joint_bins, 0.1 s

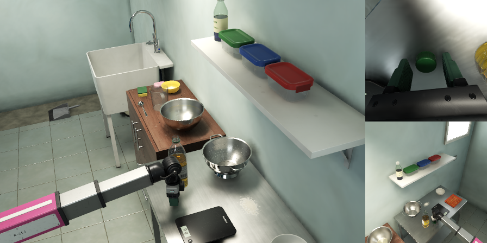R joints -1 97 138 189 0 -97 25, 801 19 23, 1 0 -100, 40 91 1, 56. Camera 471 -1266 1255, 25 81 -53, 94 -32 -6

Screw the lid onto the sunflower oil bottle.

128 127 128 128 128 129 128 152
